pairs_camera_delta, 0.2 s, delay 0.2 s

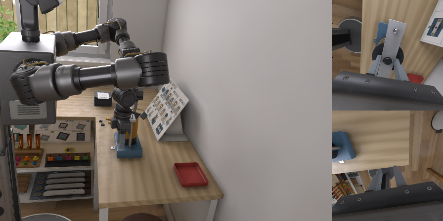R -188 136 1146, -13 91 39, 33 41 -85, 32. L -184 5 1410, -13 91 39, 96 2 27, 36. Base. Camera 1556, 13 -91 -39

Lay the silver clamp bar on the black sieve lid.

R: position x=+0 y=+0 z=+0 rotation rx=+0.1 ry=+0.0 rz=+0.0 | L: position x=+0 y=+4 z=+2 grip=-10 | base forward=+0 left=+0 turn_left=+0.0
